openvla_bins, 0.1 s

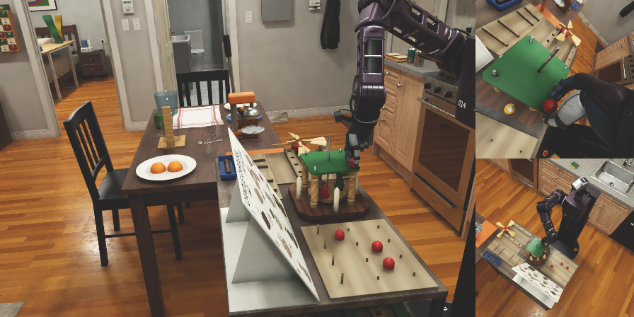R 325 5 1066, 4 99 16, 4 -16 99, 35, tips 12 15 104, 21 63 105, 4 63 105, -8 35 50, -18 33 45. Base. Camera 617, -5 -91 -40

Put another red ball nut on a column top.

128 121 125 128 127 127 108 128 128 128 128 128 128 128 128 128 128 128 128 128 128 129 128 128 128
